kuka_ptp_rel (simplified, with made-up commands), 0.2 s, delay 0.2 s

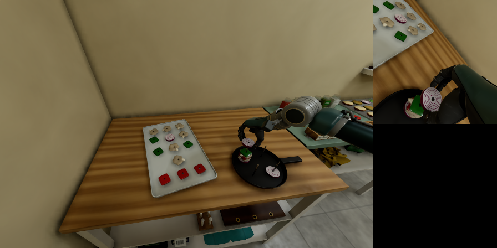R joints 31 94 -28 113 90 -55 8, 470 -371 970, -1 0 -100, 97 26 -1, 44, tips 15 17 124, 24 75 125, 6 76 125, -10 42 57, -22 42 52. Torso joints 638. Base. Head -14 37. Camera 136 -27 1373, 77 -19 -61, -25 -97 0

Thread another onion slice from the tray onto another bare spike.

PTP_REL {A1 0.78, A2 1.48, A3 -2.50, A4 -3.49, A5 4.77, A6 0.90, A7 -6.37}
GRIP(29.3)
